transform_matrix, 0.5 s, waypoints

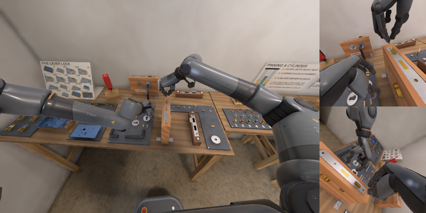R 620 -83 223, 23 -4 -97, 14 99 -1, 0, tips 17 36 124, 24 53 125, 6 52 125, -13 40 62. L 554 10 130, 4 -39 -92, -100 -6 -2, 25, tips 16 -18 123, 26 -75 125, 6 -44 74, -13 -40 67. Base. Camera 131 -5 612, 70 -5 -71, -7 -100 0
right matrix: -0.964 0.140 0.228 0.620 0.135 0.990 -0.037 -0.083 -0.231 -0.005 -0.973 0.223; gripper: 0.000; thumb: 0.017 0.036 0.124; index: 0.024 0.053 0.125; middle: 0.006 0.052 0.125; ring: -0.013 0.040 0.062
left matrix: 0.048 -0.998 0.042 0.554 -0.921 -0.061 -0.386 0.010 0.388 -0.020 -0.922 0.130; gripper: 0.025; thumb: 0.016 -0.018 0.123; index: 0.026 -0.075 0.125; middle: 0.006 -0.044 0.074; ring: -0.013 -0.040 0.067
base: 0.000 0.000 0.000

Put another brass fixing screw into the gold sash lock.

right matrix: -0.964 0.142 0.226 0.620 0.138 0.990 -0.034 -0.084 -0.229 -0.002 -0.973 0.215; gripper: 0.001; thumb: 0.017 0.040 0.123; index: 0.024 0.051 0.124; middle: 0.006 0.050 0.124
left matrix: 0.048 -0.998 0.042 0.554 -0.921 -0.061 -0.385 0.009 0.387 -0.020 -0.922 0.130; gripper: 0.026; thumb: 0.017 -0.018 0.123; middle: 0.006 -0.044 0.075
base: 0.000 0.000 -0.001
